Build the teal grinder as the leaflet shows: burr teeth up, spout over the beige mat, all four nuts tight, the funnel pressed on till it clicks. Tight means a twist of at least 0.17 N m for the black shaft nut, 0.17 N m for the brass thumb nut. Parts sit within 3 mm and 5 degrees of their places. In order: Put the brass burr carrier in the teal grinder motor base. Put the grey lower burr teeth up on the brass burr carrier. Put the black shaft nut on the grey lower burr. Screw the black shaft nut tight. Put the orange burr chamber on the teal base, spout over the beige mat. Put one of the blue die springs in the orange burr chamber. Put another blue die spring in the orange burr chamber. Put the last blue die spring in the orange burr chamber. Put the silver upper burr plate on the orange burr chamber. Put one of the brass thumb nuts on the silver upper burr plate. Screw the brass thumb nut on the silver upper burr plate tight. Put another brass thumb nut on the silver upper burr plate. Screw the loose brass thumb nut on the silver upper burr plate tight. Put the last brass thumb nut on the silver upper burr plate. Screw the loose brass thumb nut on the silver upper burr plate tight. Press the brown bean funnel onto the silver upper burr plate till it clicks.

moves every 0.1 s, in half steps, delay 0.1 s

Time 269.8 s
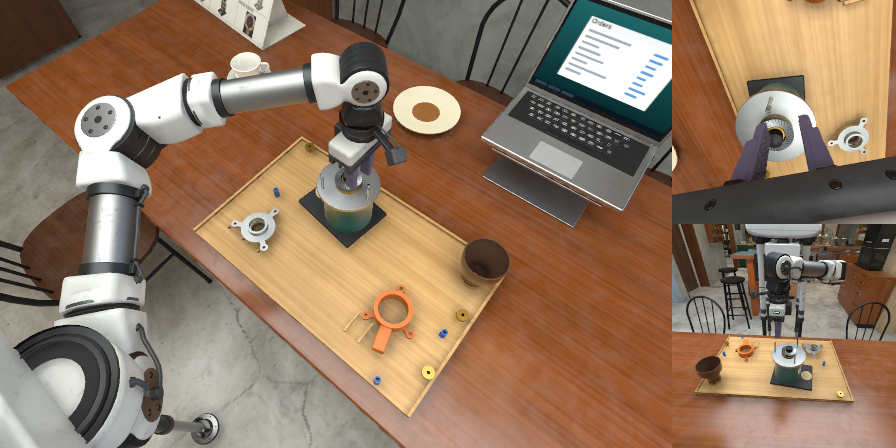C560 R509649355500600501448501415032e420604346

R531544417499422501500
R529554421500418500500
R528562423500418500500
R528568423499418499500
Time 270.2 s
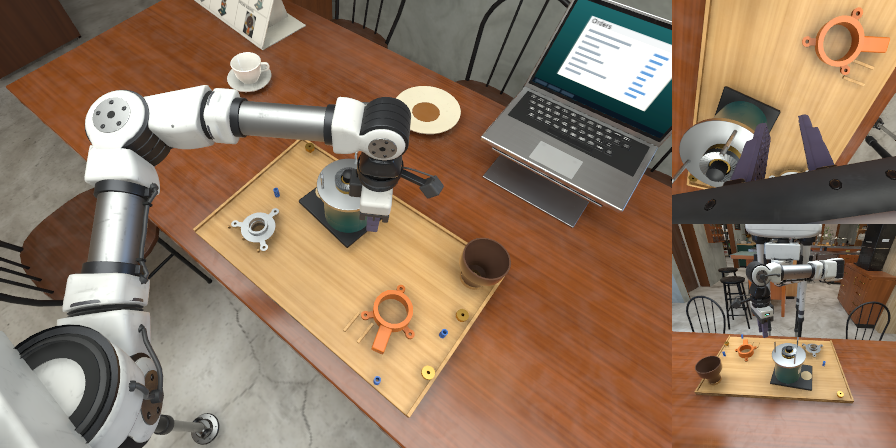C560 R515660338499600501502501400032e426603346

R528572423499420499500
R528572423500420500540e545514503
R528570428500418500540
R525568434500418500540
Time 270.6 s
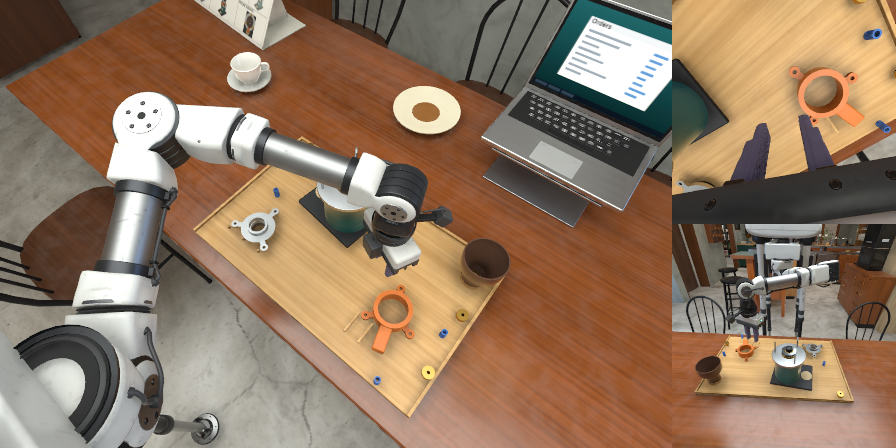C560 R521675322500600500557500418032e436605347

R520562444500430500540
R516554451500448500540
R512544466500468500537
R509536480499484499500
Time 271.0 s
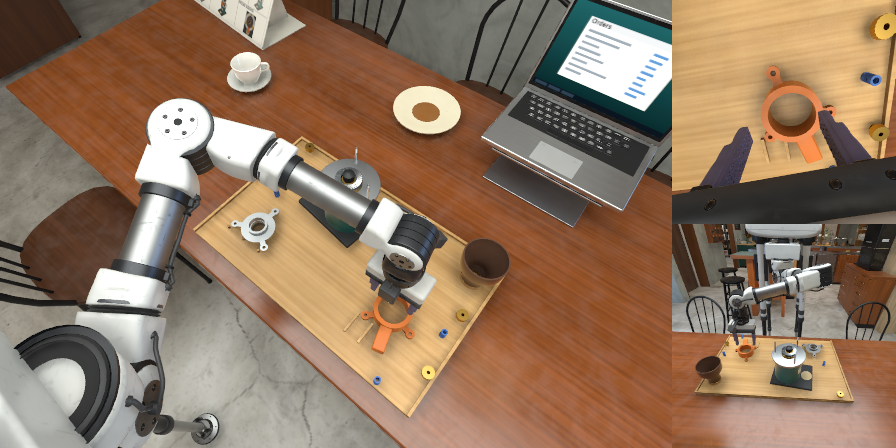C560 R525687312499600500584501446085e445608346

R504520490499494499500
hold
R500500500
hold
hold
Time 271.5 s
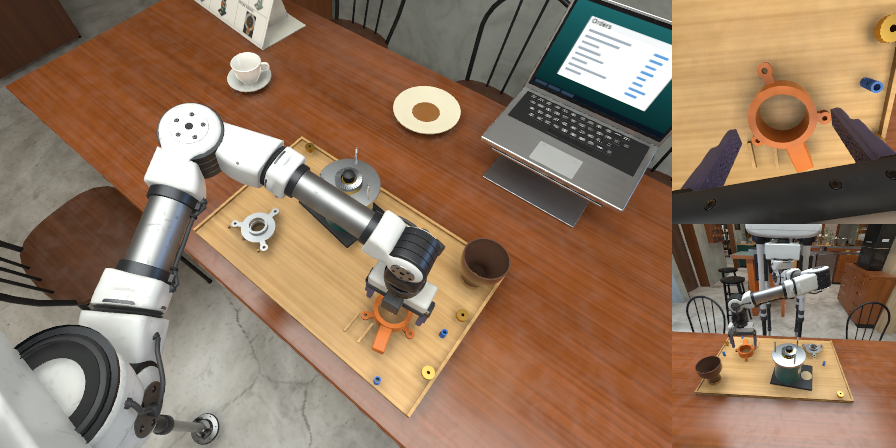C560 R526689311500600499586500448098e446609346

hold
R499510501
R499522501
R499532501
R499534501
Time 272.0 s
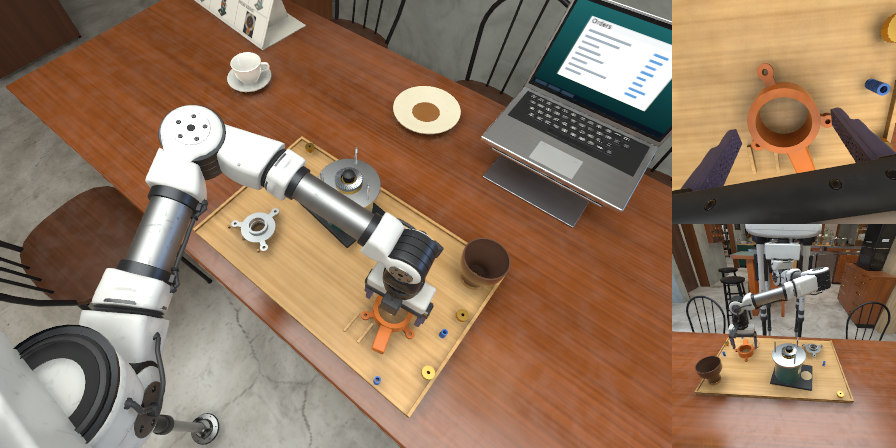C560 R525693311500600499585500448098e446611347

R500530500
R500524500
R500514500
hold
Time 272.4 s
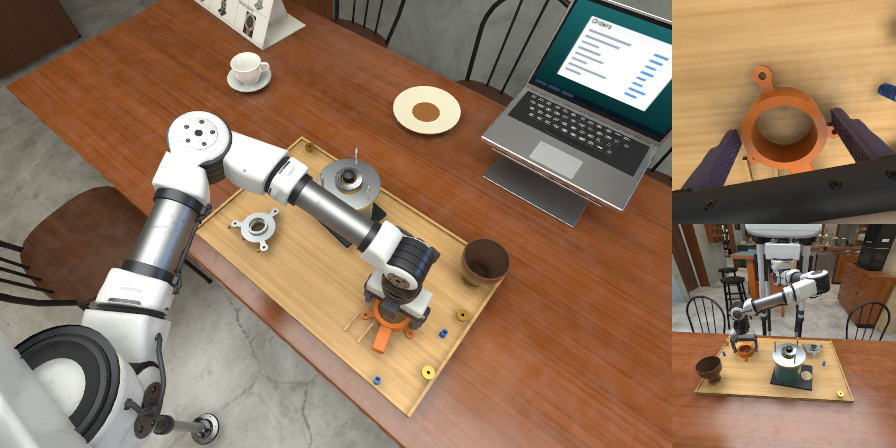C560 R525698311500600499585500448098e447614347

hold
R500500500500500500470
hold
hold
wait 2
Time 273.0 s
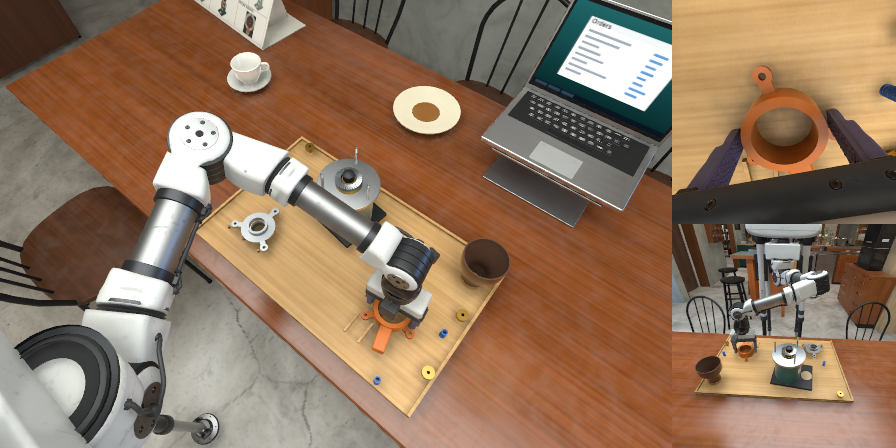C560 R525698311500600499585500448079e447614347

hold
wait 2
R500482500
R500464503500502500500
R496438513500512500500
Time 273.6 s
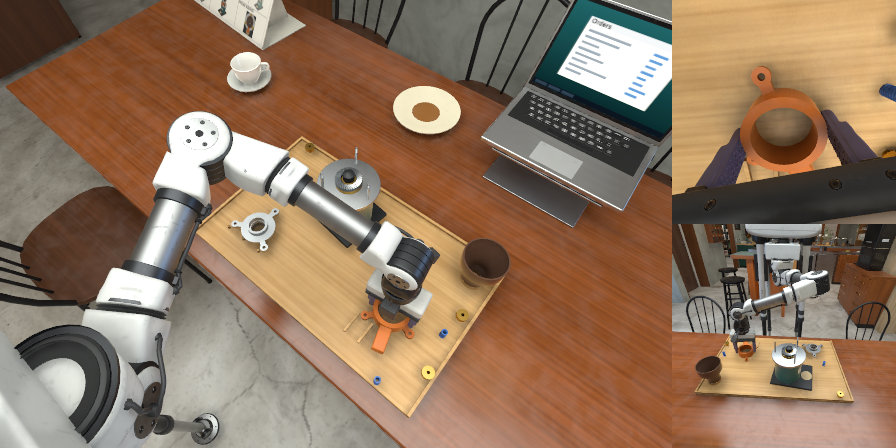C560 R525696311500600499585500448078e446612347

R490422524500526500500
R484412541500546500500
R480412554500564500500
R478414561500570500500
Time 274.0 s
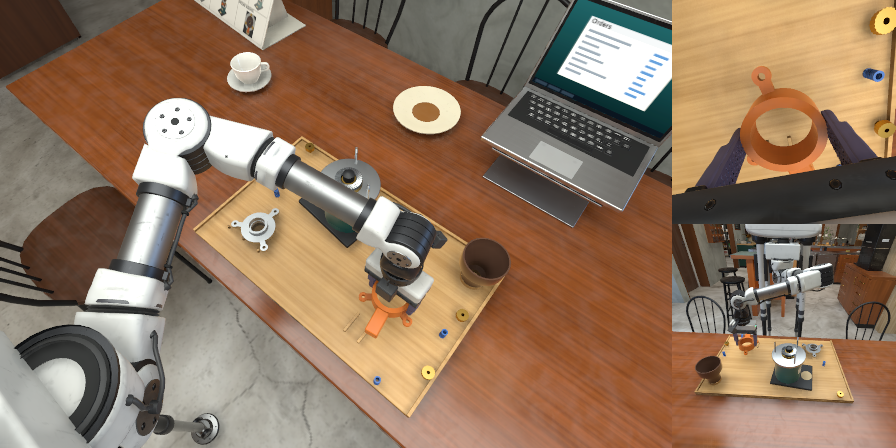C560 R523680317500600500570500429078e438605346

R480414562500572500500
R478416563500572500500
R475418566500574500500
R474424570500578500500
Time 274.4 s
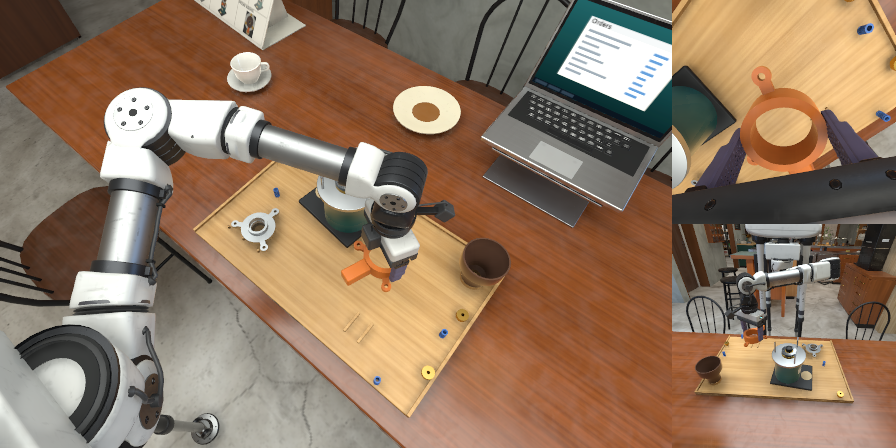C560 R518663330500600500525500403078e428601346

R474432576500582500500
R469446583500578500500
R468460590500574500500
R465476596501572501500
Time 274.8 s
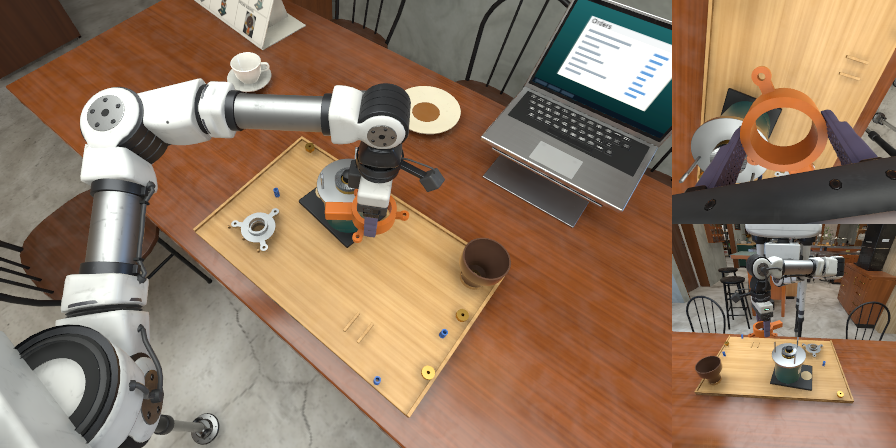C560 R512650347500600500470500405078e422602346

R465490596501574501500
R469502586500568500500
R474508570500560500500
R483516548503540500500
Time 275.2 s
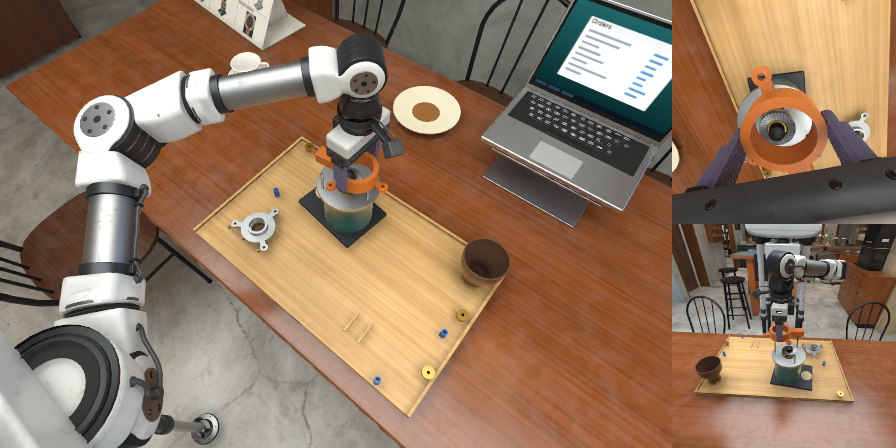C560 R505648365500600499427499431078e418607346

R490518530503520500500
R496514516
R499504504500502500500
hold
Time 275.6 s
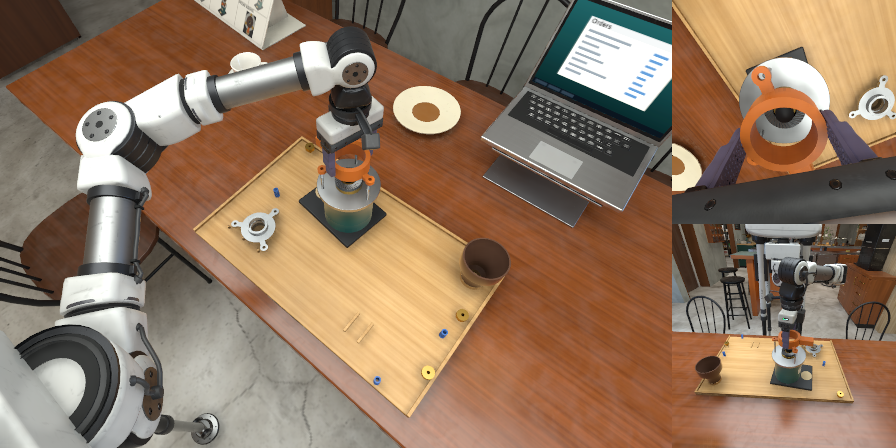C560 R503651371500600500419500442078e418609347

hold
hold
R500500500
R500502500
R499504501
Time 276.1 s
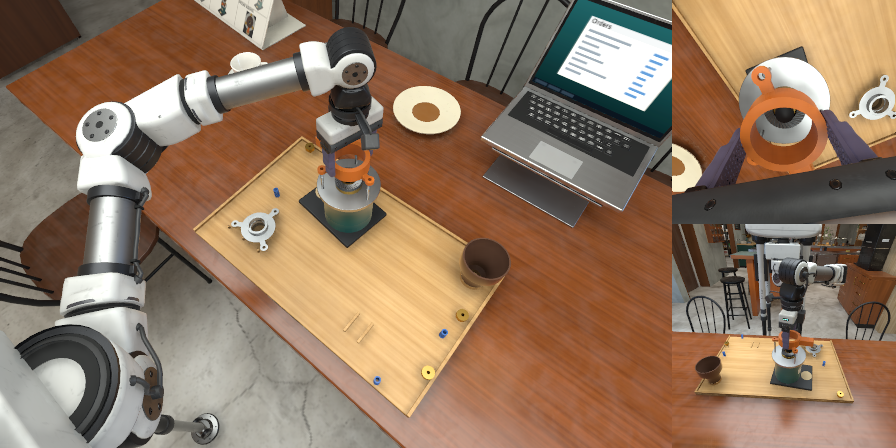C560 R503651371500600500418500442078e418609347

R499506501
R499508501
R500510500
R500510500
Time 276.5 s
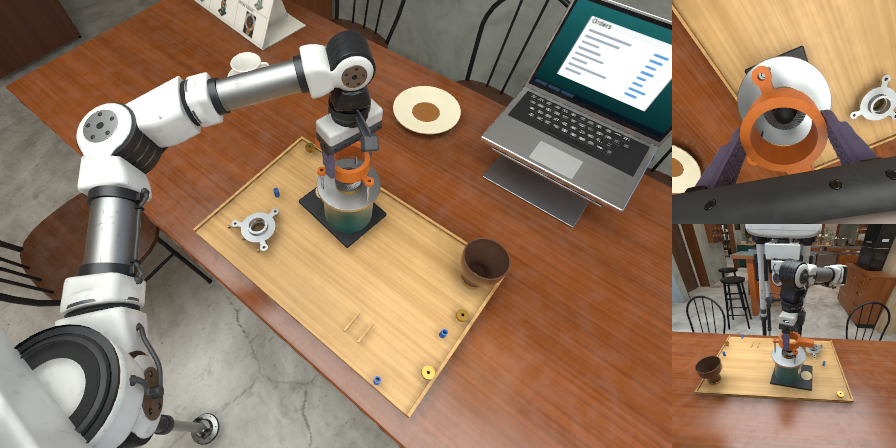C560 R503653371500600500418500442078e417610347

R499508499
R500510500
R500510500
R500510500
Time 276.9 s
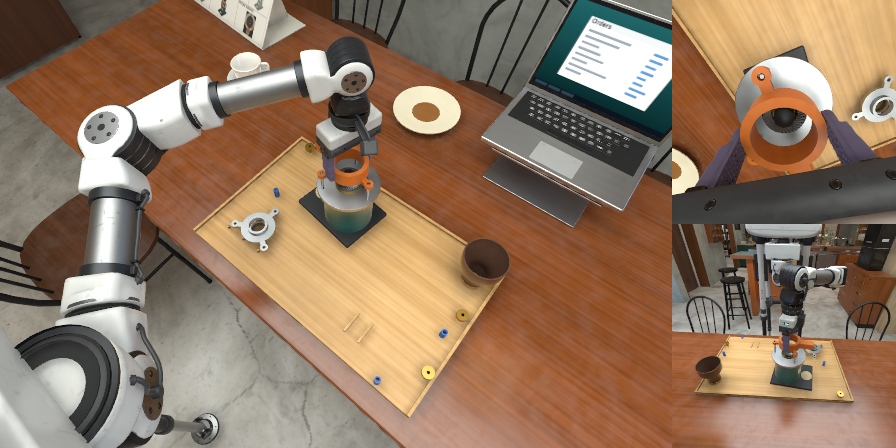C560 R503656371500600500418500442078e417611347

R500510500
R500510500
R500510500
R500512500
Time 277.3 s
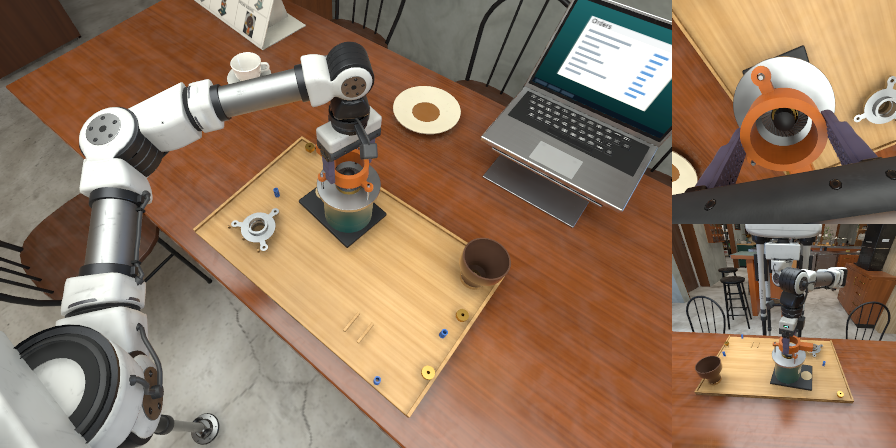C560 R502657371500600500418500442078e417612347

R501514499
R501494499
hold
hold
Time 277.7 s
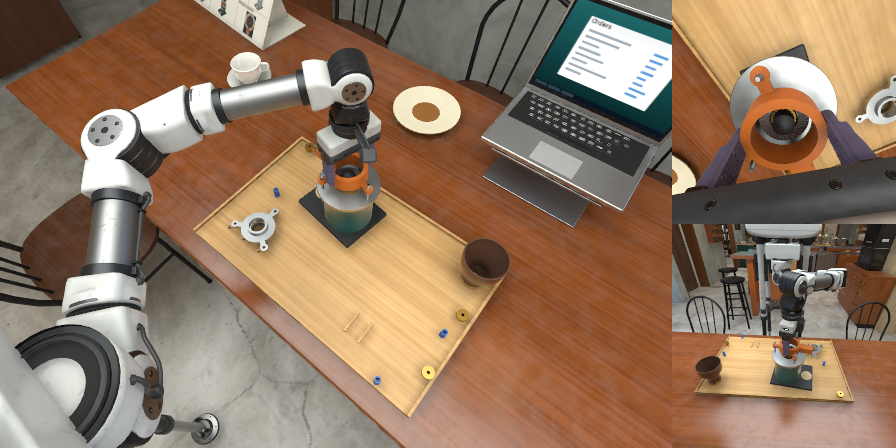C560 R502658371500600500418500443078e417612347

hold
hold
hold
R501496499503500503500
R503496497507502507500
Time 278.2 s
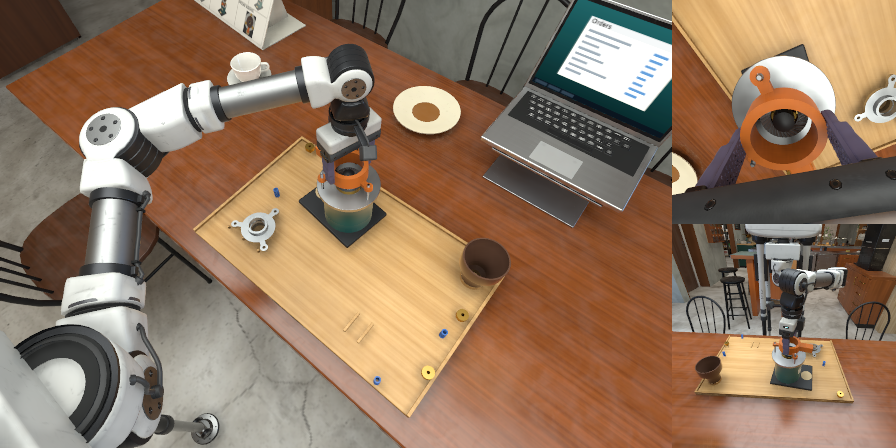C560 R502658371499600501418500443078e417612347

R503498497510502507500
R501502499507500504500
R501506499501500501500
R501508499
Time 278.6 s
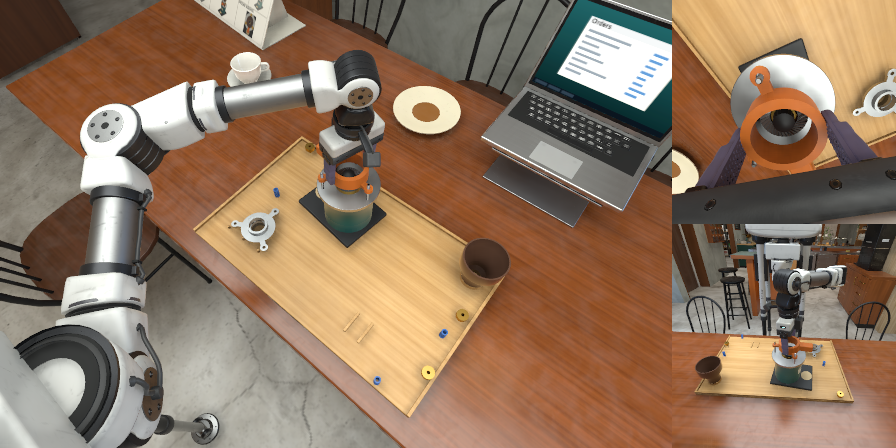C560 R503659371495600506417499444078e418610347

R501510499
R501510499
R501508499
R501508499
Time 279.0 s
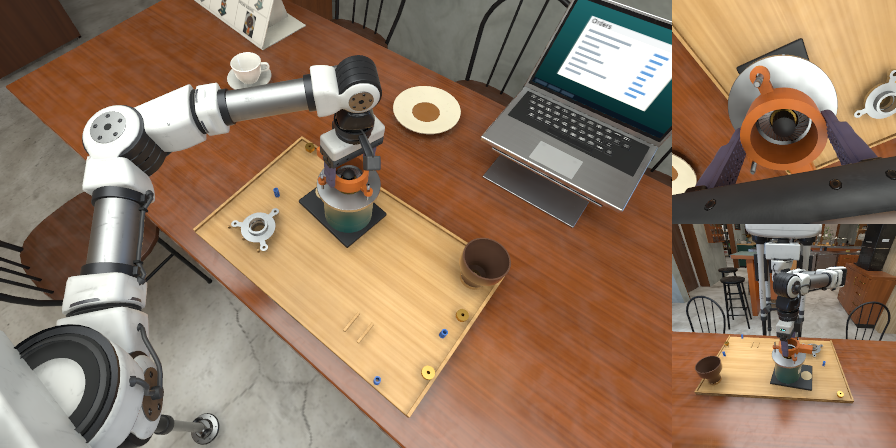C560 R503661371495600505417499444078e418611347

R501508499
R501510499
R501510499
R501510499
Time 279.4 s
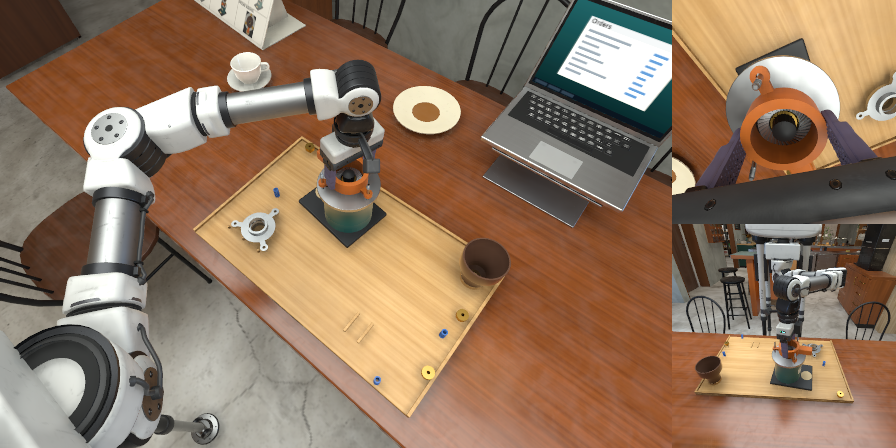C560 R503663371495600505417499444078e418612347

R501508499
R501508499
R501510499
R501510499
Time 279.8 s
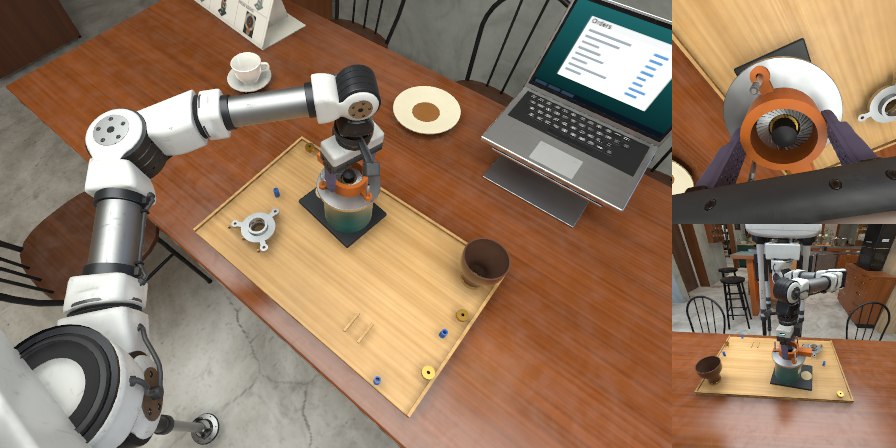C560 R503665371495600505417499444078e418613348

R501508499
hold
hold
R500498500
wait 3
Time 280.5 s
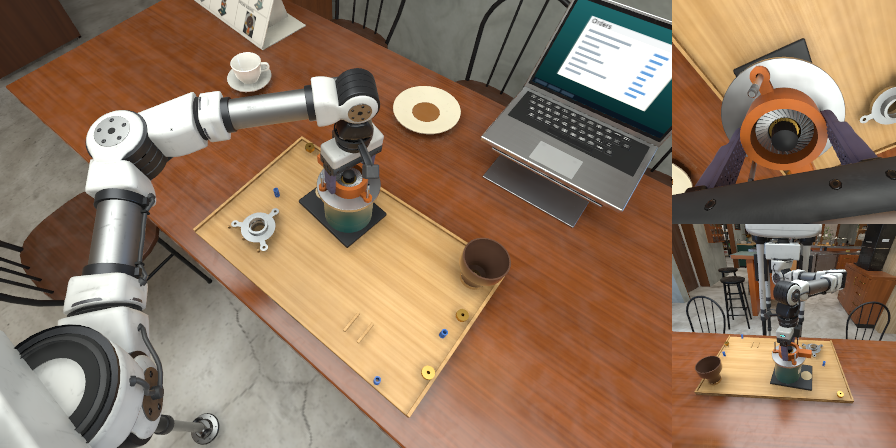C560 R503666371495600505417499444078e418614348

R500500500500500500514
R500500500500500500510
hold
hold
R500500500
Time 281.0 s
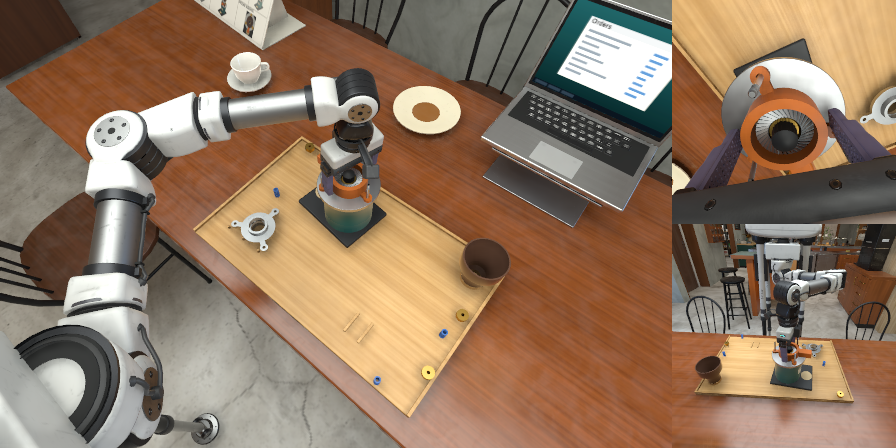C560 R503666371495600505417499444088e418614348

hold
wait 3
R500484500
R501466499
R501440499
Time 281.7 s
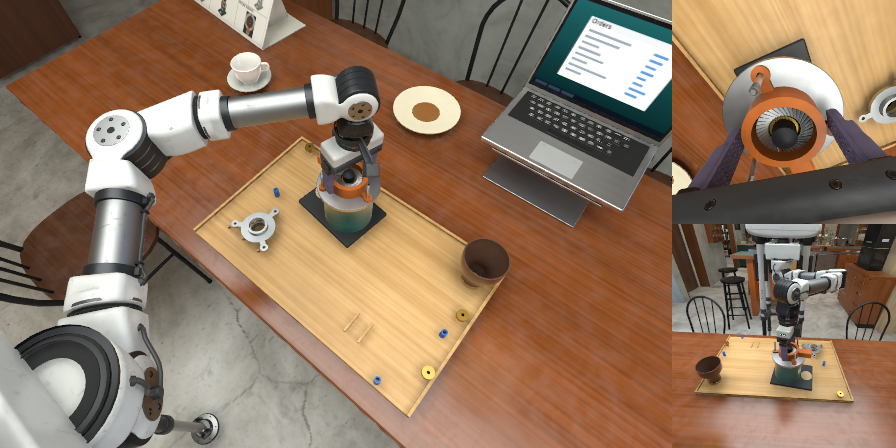C560 R503663371495600505417499444088e418612347

R496424501
R476422510
R452434516499498499500
R426462525
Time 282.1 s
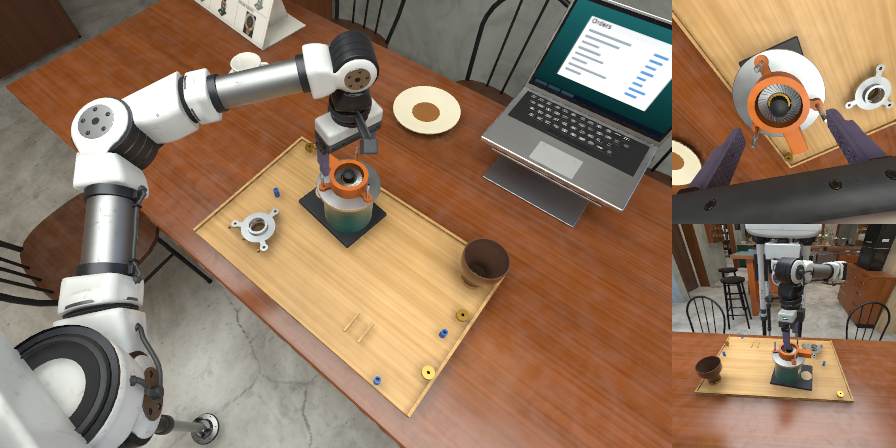C560 R498648373496600505418499443088e415605345

R409492530499498499460e425480478
R406522533497498497460e420490475
R408538532496498499460
R416556529496498499500
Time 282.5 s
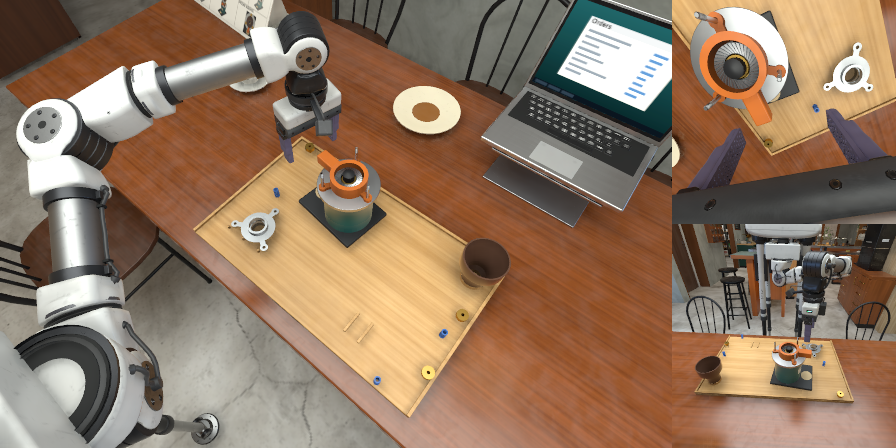C560 R479650379497600503418500442080e399604341

R423568527499498499460
R433576523499498499463
R440582519499498499500
R452592516497498497500
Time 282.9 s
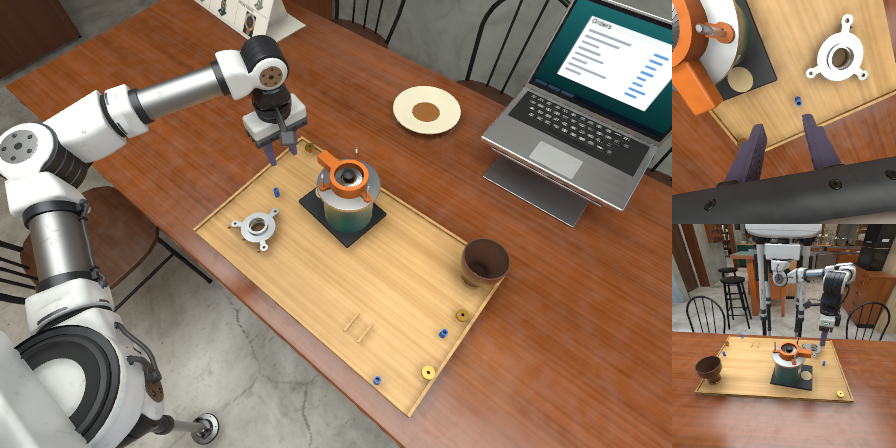C560 R464665384499600502419500441028e388613338

R463596514
R476592510499498499500
R487582504
R493564501
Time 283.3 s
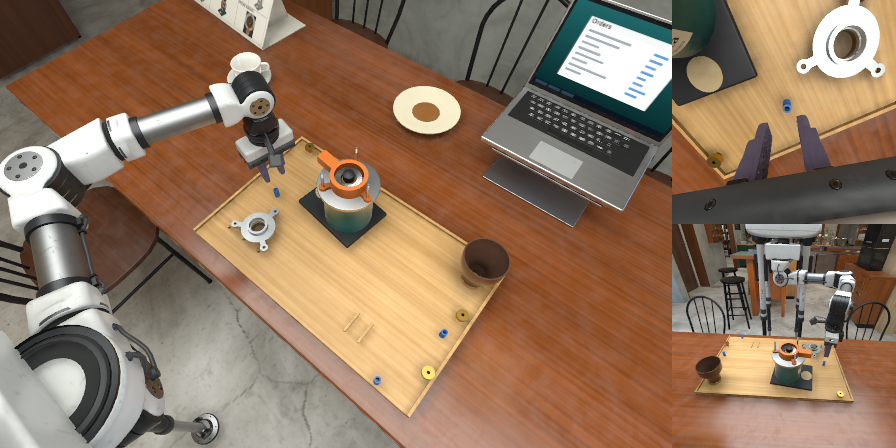C560 R459684386500600500420500440028e383623336

R497544500
R500522500
hold
hold
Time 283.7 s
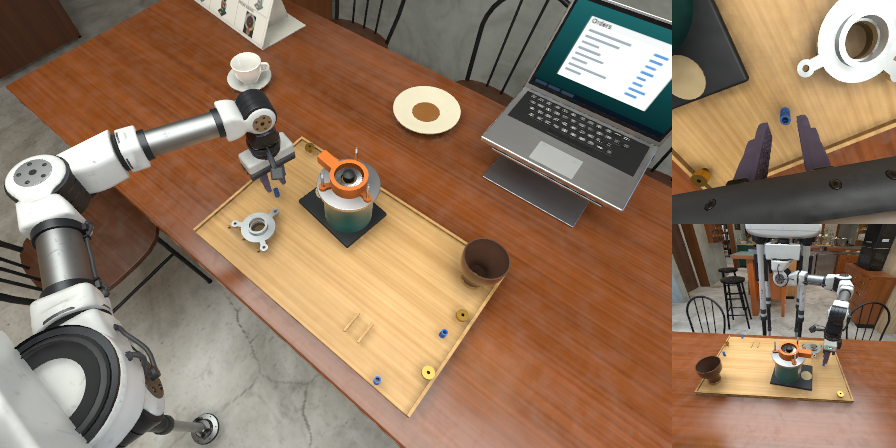C560 R458690386500600500420500440028e383626336

hold
R497514500
R496530499
R496536499
R500532500
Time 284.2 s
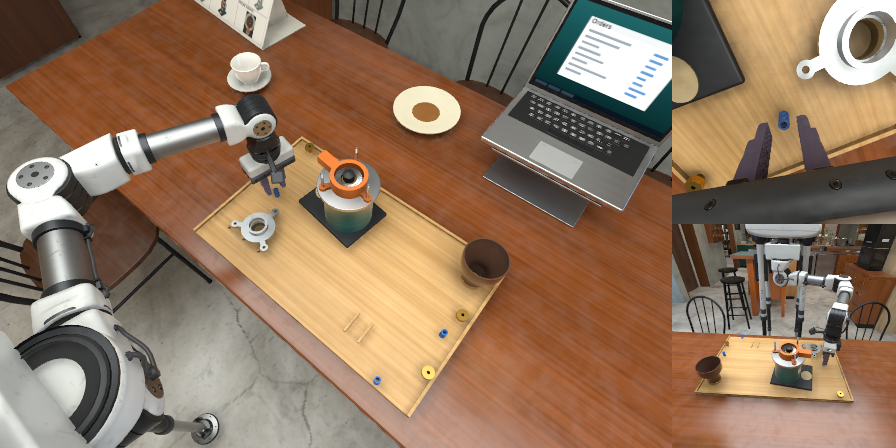C560 R458695386500600500420500440028e383628336

R500520500
hold
hold
R500500500500500500471
hold
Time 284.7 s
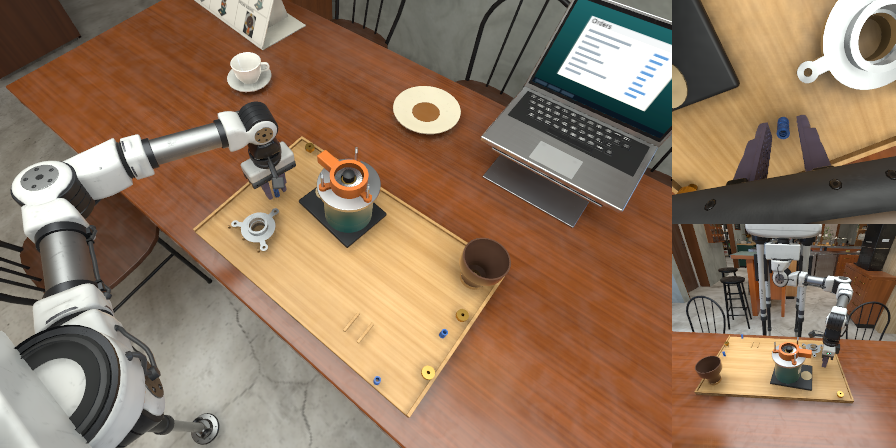C560 R458698386500600500420500440028e383629336

hold
hold
hold
hold
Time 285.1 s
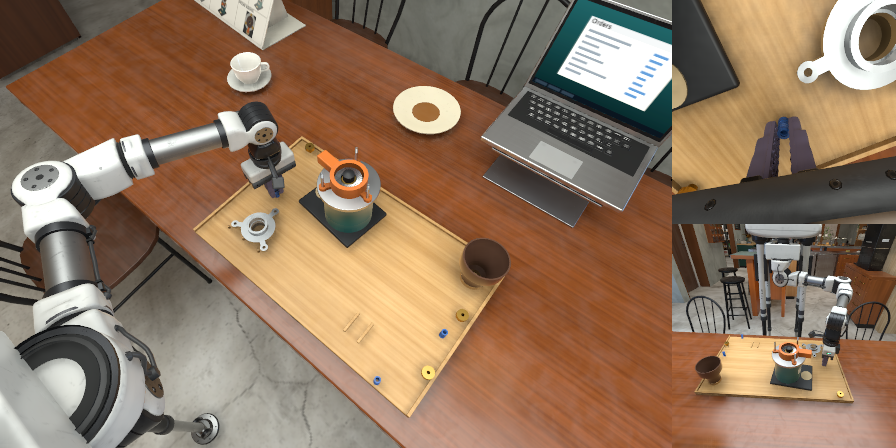C560 R458698386500600500420500440011e383629336

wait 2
R501482499
R504464499
R516442493500498500500
R528428486
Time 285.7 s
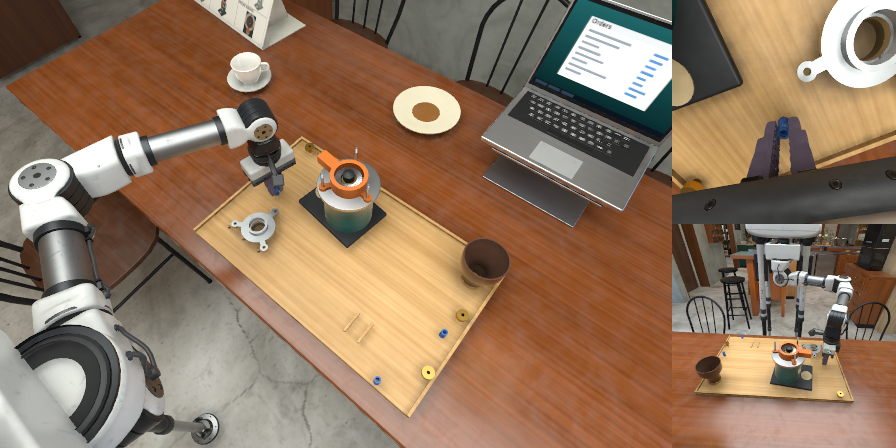C560 R458693385500600500420500440011e383626337

R540416481500496500500
R547412479500496500500
R548408478499496501500
R548408478499496501500
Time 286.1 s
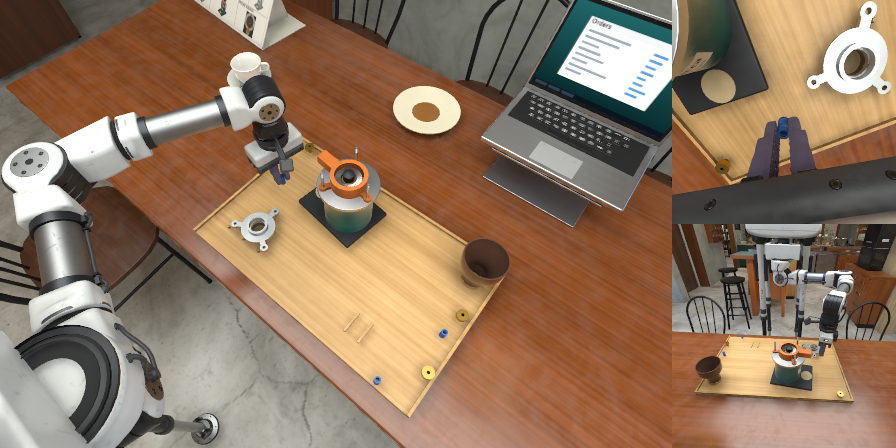C560 R467675381500600501422500438011e389616339

R550408476499494499500
R550410476499494499500
R554414475500494500500
R563420472500496500500
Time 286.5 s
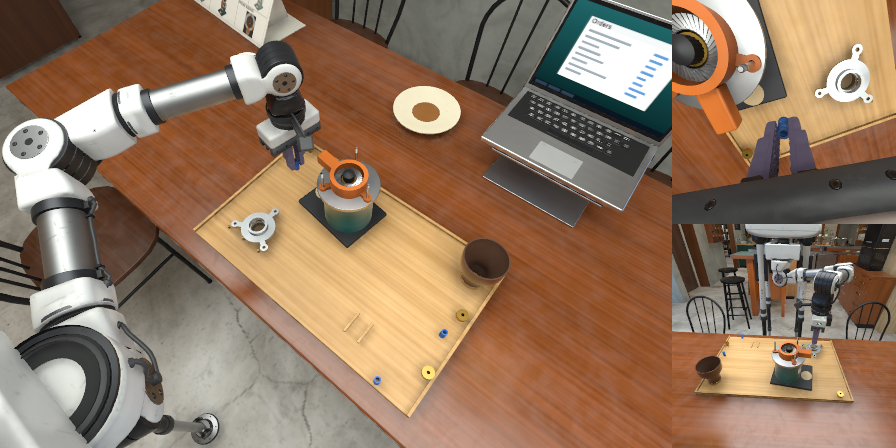C560 R477656377500600500424500435011e397606341

R574434467500496500500
R582454461500494500500
R590480457500494500500
R592502457500496500500
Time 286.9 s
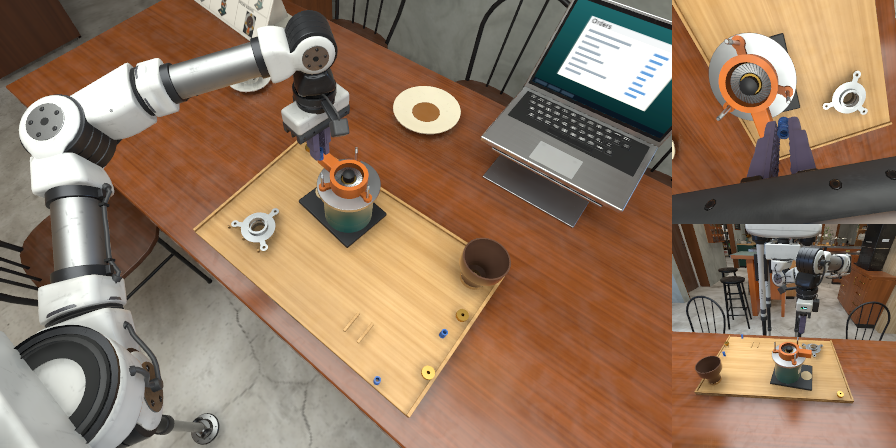C560 R493644370500600500427500432011e411600343

R585518461500496500500
R574526467
R550528476
R530526485500498497500
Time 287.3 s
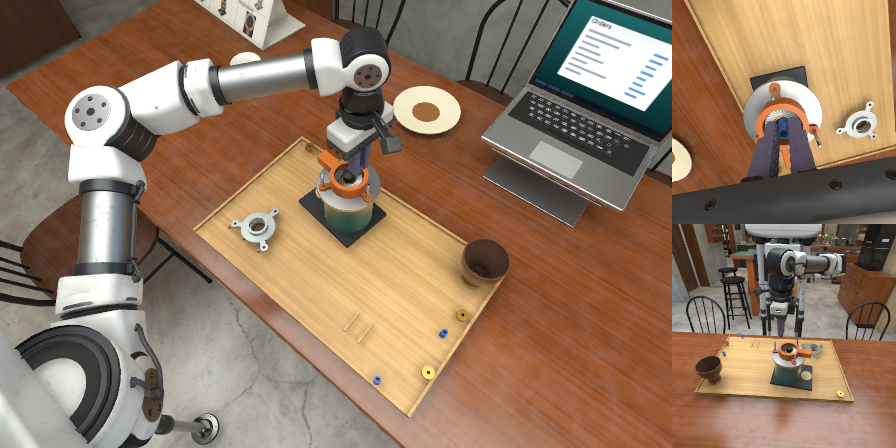C560 R510648362499600500428499430011e423600345

R513516493
R504506499500500500500
hold
R499500501
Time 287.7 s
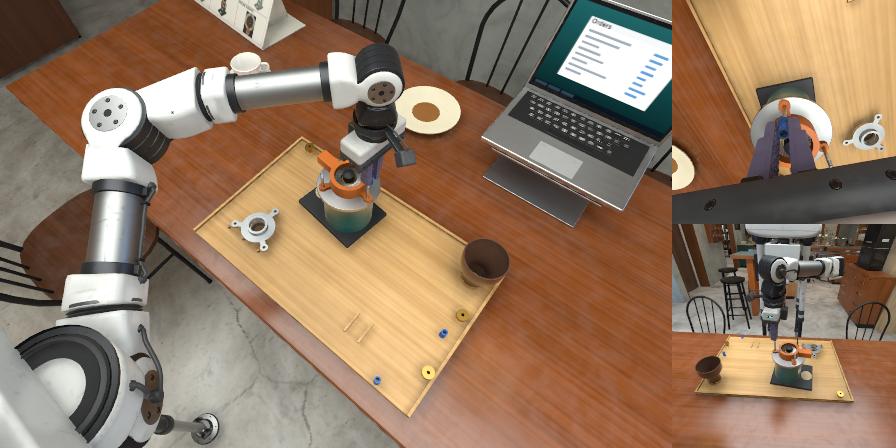C560 R513650361500600500429500430011e425601346

hold
hold
R499502501
R496506501
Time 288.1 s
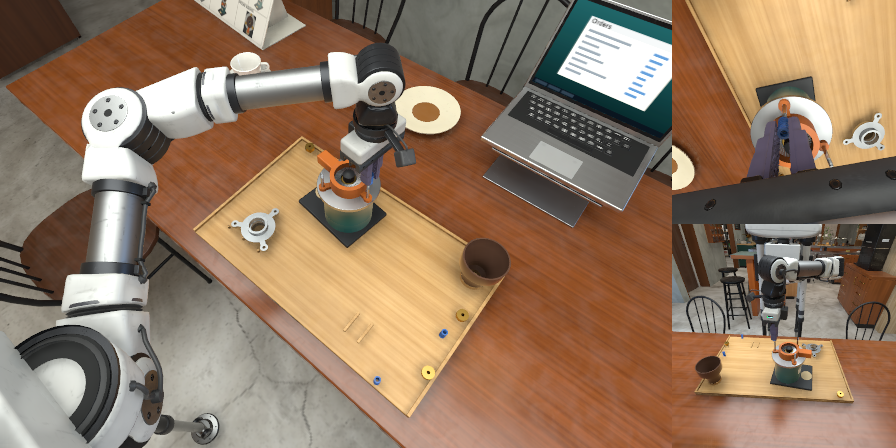C560 R512651361500600500429500430011e424602346

R496510501
R499510501
R500510500
R500512500
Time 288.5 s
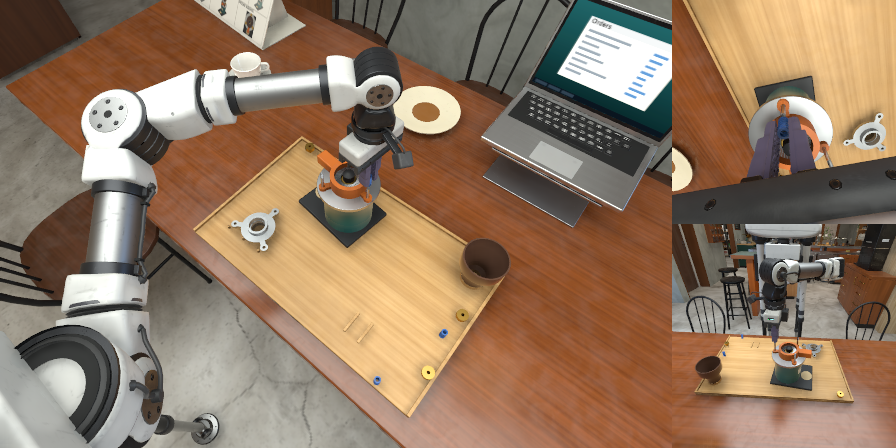C560 R512653361500600500429500430011e424603346

R500512500
R500512500
R500512500
R500512500
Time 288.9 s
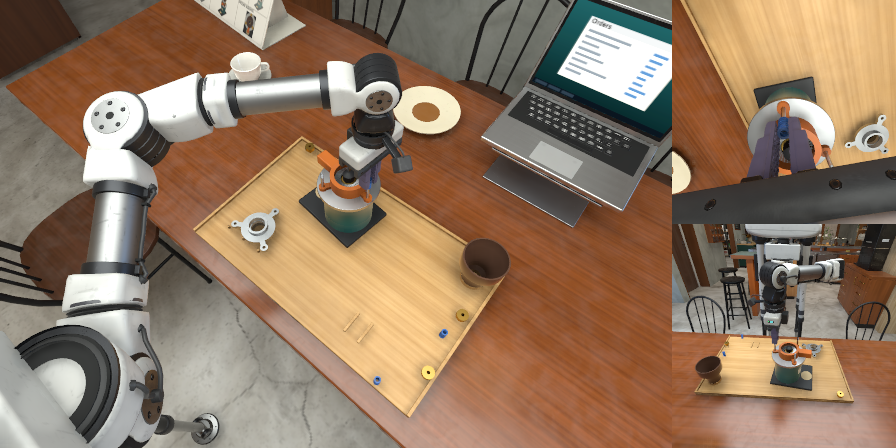C560 R512655361500600500429500430011e423604346

R500512500
R500512500
R500512500
R500510500
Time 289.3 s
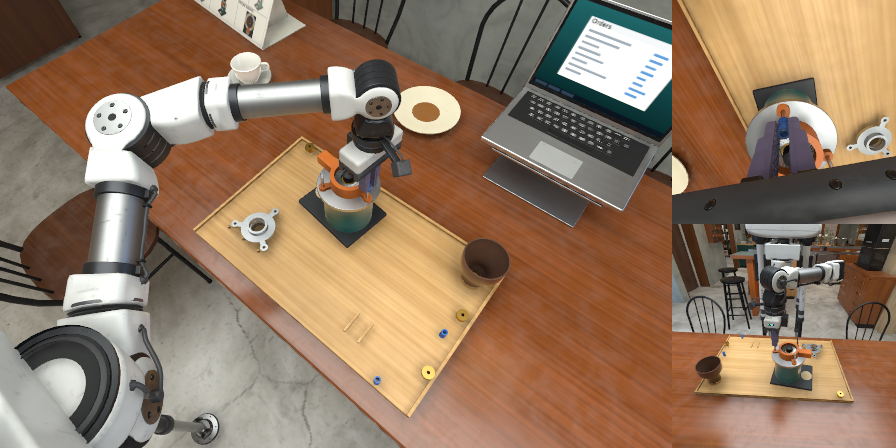C560 R512658361500600500429500430011e423605346

R500510500
R500510500
R500512500
R500512500
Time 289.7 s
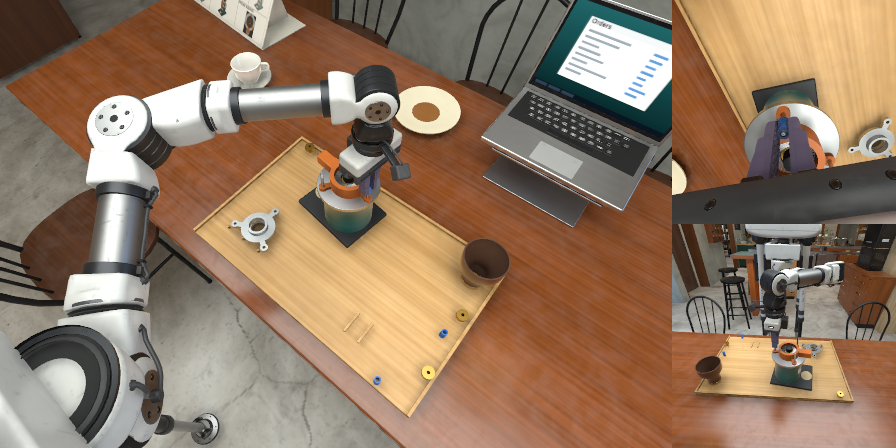C560 R512660361500600500429500430011e423606347

R500512500
R500512500
R500512500
R500512500
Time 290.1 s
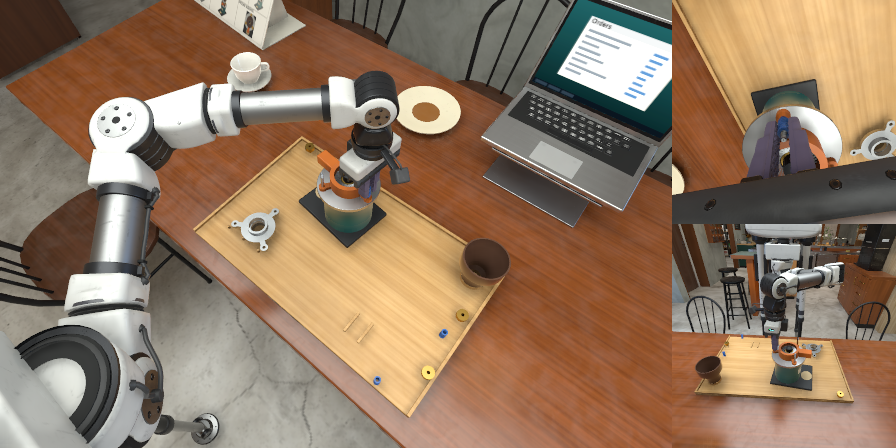C560 R512662361500600500429500430011e423607347

R500508500
hold
R500502500
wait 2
R500502500500500500514
R500502500500500500509
hold
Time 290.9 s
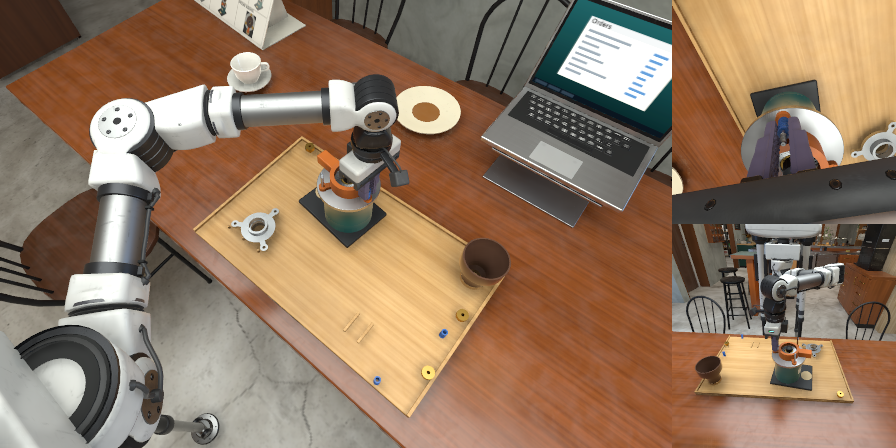C560 R512663361500600500429500430011e423608347

hold
hold
hold
hold
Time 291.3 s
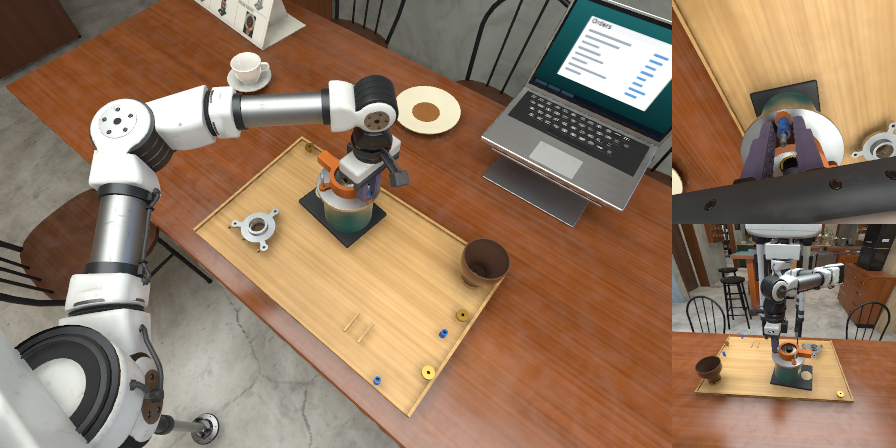C560 R512664361500600500429500430020e423608347

hold
R500482500
R504464496
R520460480500498500500
R534474458e533488499
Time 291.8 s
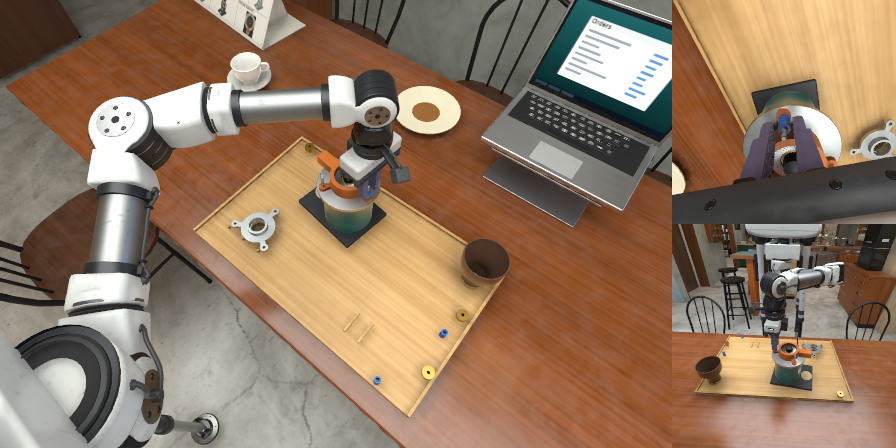C560 R513659361500600500429500430020e425605347

R530500428500498500500e524500502
R515528407500498500500
R502542397
R498546395500498500508
